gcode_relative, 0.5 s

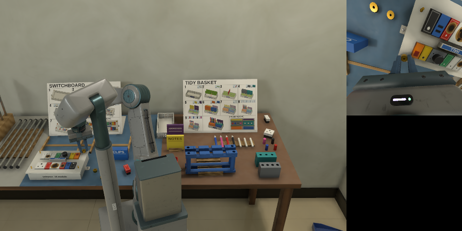R 457 242 74, 1 0 -100, -10 100 0, 18. Base. Camera -884 161 1064, 81 -24 -54, -30 -95 -2

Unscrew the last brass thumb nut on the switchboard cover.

G91 G1 X-0.2 Y0.0 Z0.6 A0.0 B0.1 C1.8 S0.0
